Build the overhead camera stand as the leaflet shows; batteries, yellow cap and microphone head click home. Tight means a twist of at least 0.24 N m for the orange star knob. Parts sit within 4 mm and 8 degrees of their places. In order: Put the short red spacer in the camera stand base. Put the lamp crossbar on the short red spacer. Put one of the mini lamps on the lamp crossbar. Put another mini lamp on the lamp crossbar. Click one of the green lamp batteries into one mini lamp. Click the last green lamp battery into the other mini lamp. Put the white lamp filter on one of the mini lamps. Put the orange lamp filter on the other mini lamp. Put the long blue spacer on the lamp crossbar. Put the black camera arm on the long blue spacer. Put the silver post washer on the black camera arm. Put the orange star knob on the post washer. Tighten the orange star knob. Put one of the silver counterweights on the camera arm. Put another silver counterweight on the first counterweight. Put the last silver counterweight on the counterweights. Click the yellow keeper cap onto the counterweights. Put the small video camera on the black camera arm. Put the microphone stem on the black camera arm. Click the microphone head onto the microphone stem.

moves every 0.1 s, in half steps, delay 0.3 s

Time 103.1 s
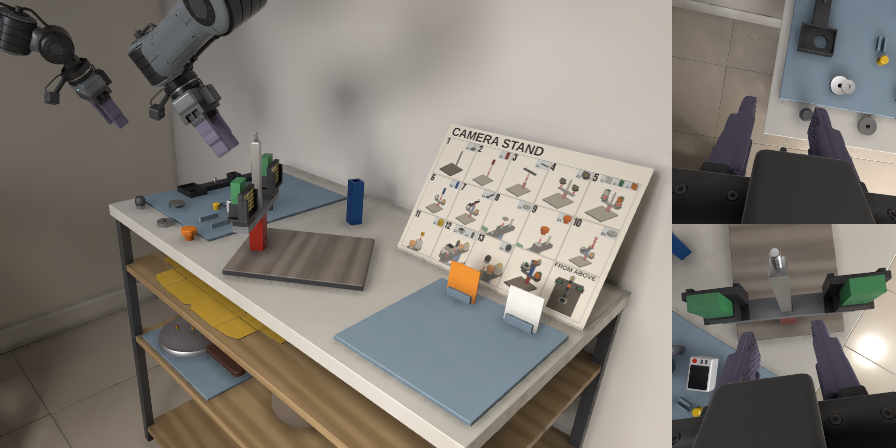C523 R451574507558581491489496401048e466500439 L370578573538585537570500428048e283495503

R546510410497492512500
R541518437497494508500
R541520451497494508500
R544522459499494508500
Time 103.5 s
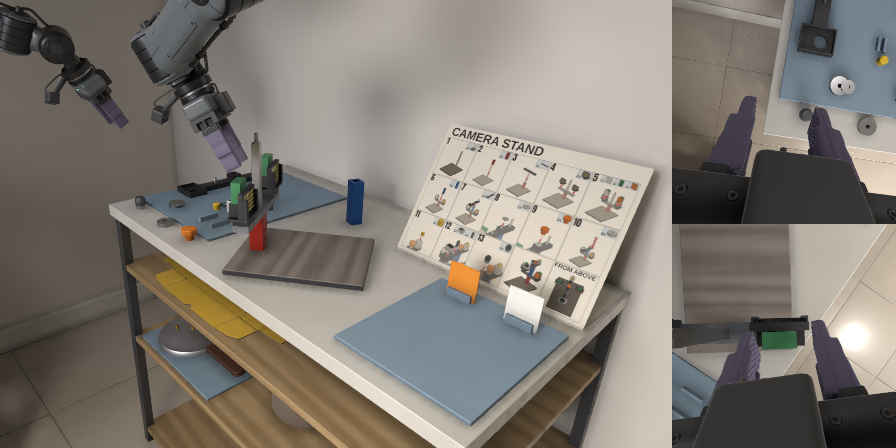C523 R461574479548588492497492400048e471494410 L370578573538585537570500428048e283495503

R548530464499494506500
R551536474499494506500
R552538480499496508500e426520486
R552542480499496508500e442520503
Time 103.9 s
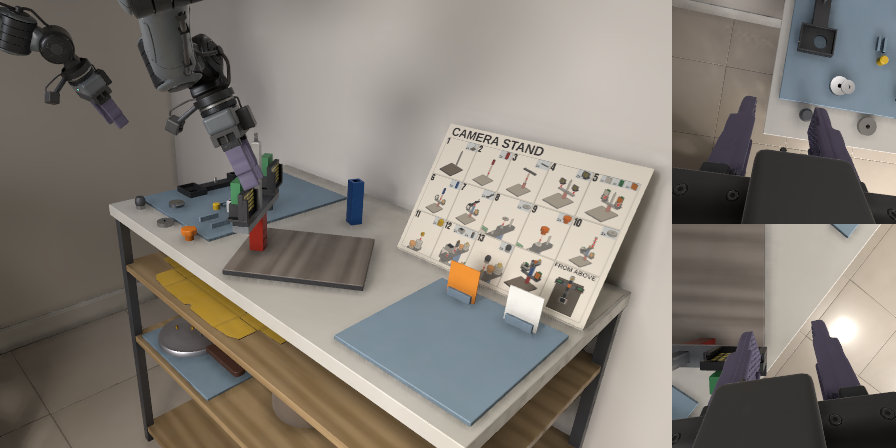C523 R470578467541591492503490401048e455495390 L370578573538585537570500428048e283495503

R552542482499494506500
R539532488501496506500
R525522491500498504500
R511510495
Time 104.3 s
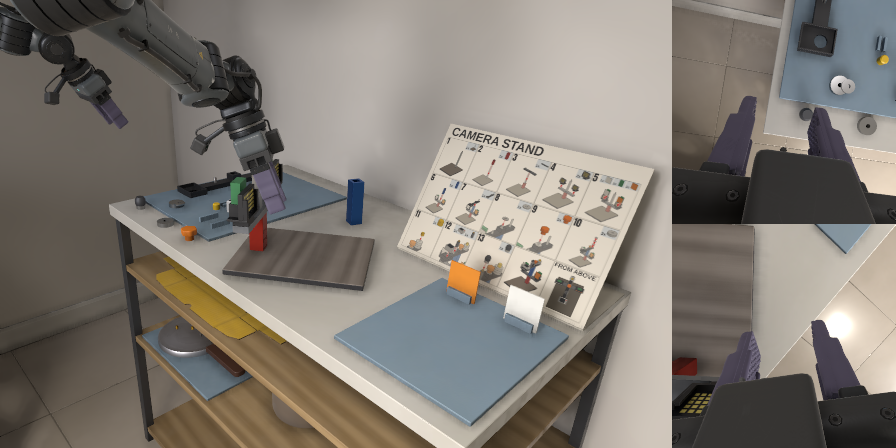C523 R482587462536593493508489401048e438500386 L370578573538585537570500428048e283496503

hold
R500500500500500500500
R500500500
hold
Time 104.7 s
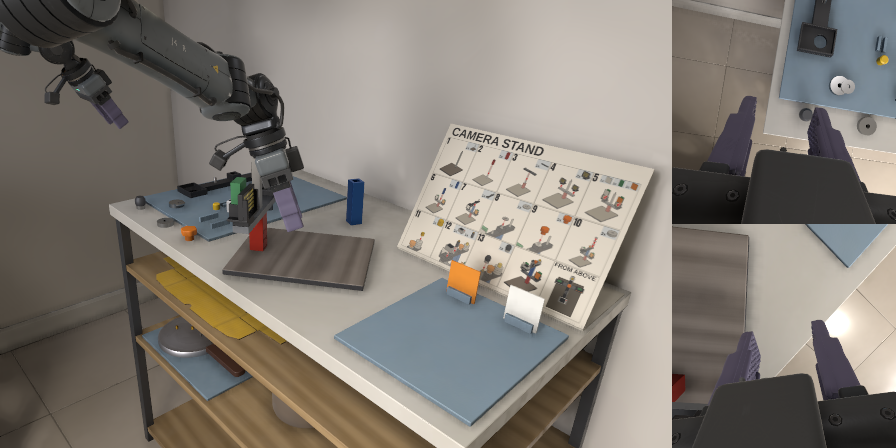C523 R488592459533594493510489401048e434502389 L370578573538585537570500428048e283495503

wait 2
B502497503
B507489512
B514477524
B522466536
B528458546
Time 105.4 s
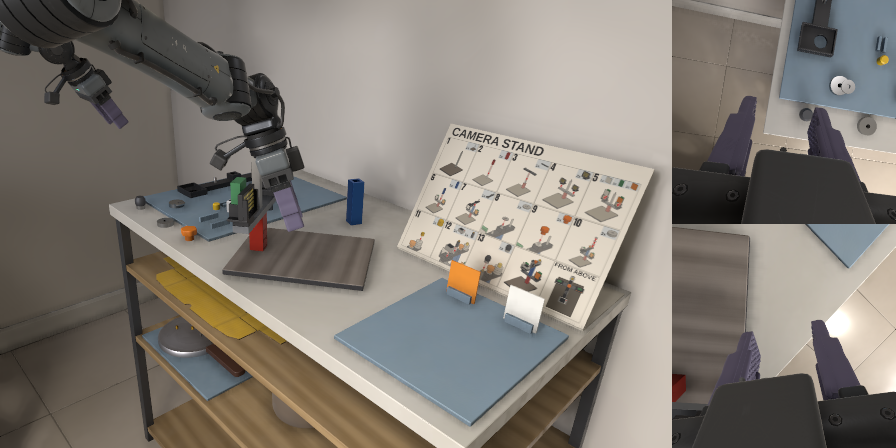C523 R488592460533594493511489401048e435502389 L370578573538585537570500429048e284495502

B531453552
B533451554
B533452553
B530455550
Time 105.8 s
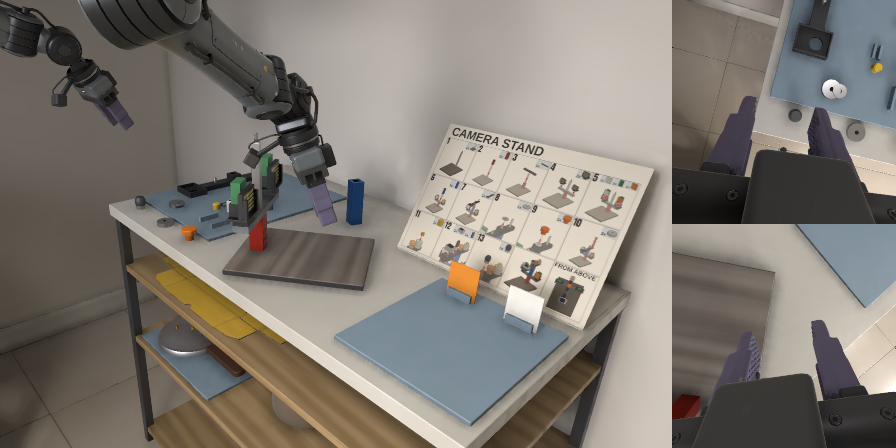C523 R504592468534594497521489403048e458502393 L375578569534585541577500436048e296495490

B526461543
B520470533
B512482521
B504493508
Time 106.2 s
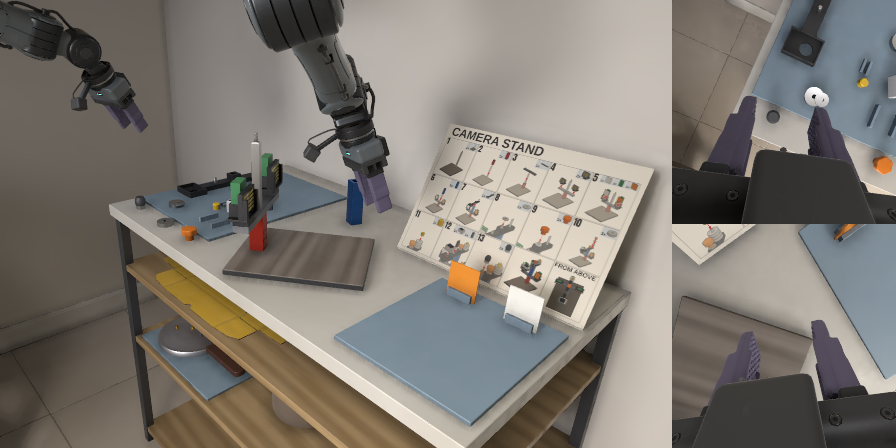C523 R528592486534594502536489407048e494502404 L384578564527585546586500449048e318495473

hold
hold
hold
hold
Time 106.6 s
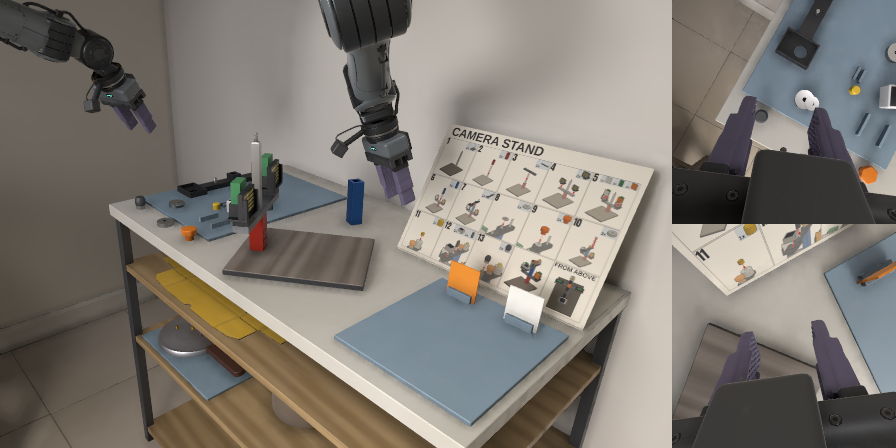C523 R537592495534594505543489410048e509502410 L388578563523585548590500456048e329496467

hold
R505502493495498507533
R516504482489498513500
R528508465482496522500
